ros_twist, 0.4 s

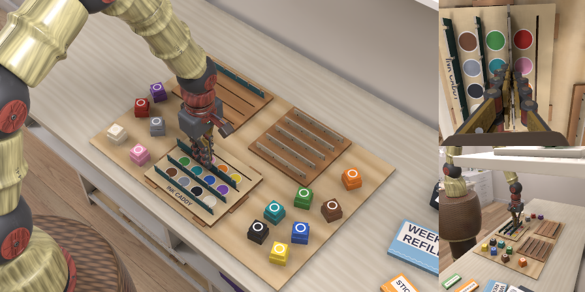R 489 -215 879, 2 3 -100, 85 -53 0, 2. Base. Camera -449 -526 2109, 61 18 -77, 20 -98 -7

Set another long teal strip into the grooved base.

twist: {linear: {x: -0.019, y: -0.016, z: -0.002}, angular: {x: 0.00, y: 0.00, z: 0.00}}
gripper: {position: 0.000}
cmd_vel: {linear: {x: 0.000, y: 0.000}, angular: {z: 0.000}}
